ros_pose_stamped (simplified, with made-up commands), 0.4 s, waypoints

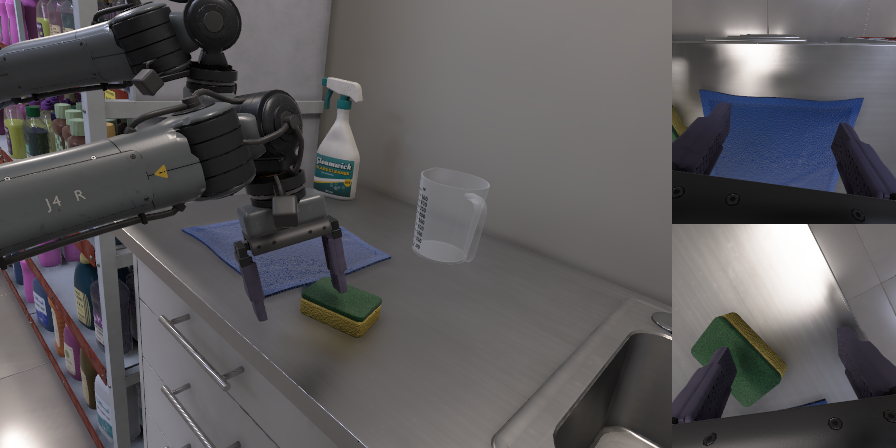R 553 -277 962, 20 -21 -96, -96 17 -24, 94. L 513 -67 1052, 0 0 -100, 0 100 0, 94. Base. Camera 290 -687 1255, 55 74 -37, 82 -56 11
right_pose: {position: {x: 0.5528, y: -0.2773, z: 0.9618}, orientation: {x: -0.628, y: 0.765, z: -0.144, w: 0.011}}
right_gripper: {position: 0.0940}
left_pose: {position: {x: 0.5129, y: -0.0665, z: 1.0520}, orientation: {x: 0.000, y: 1.000, z: 0.000, w: 0.000}}
left_gripper: {position: 0.0940}
base: {forward: 0.0000, left: 0.0000, turn_left: 0.000}

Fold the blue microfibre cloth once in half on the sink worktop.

right_pose: {position: {x: 0.5597, y: -0.1700, z: 0.9909}, orientation: {x: -0.746, y: 0.666, z: 0.002, w: 0.001}}
left_pose: {position: {x: 0.5128, y: -0.0664, z: 1.0520}, orientation: {x: 0.000, y: 1.000, z: 0.000, w: 0.000}}
base: {forward: -0.0001, left: 0.0002, turn_left: 0.000}
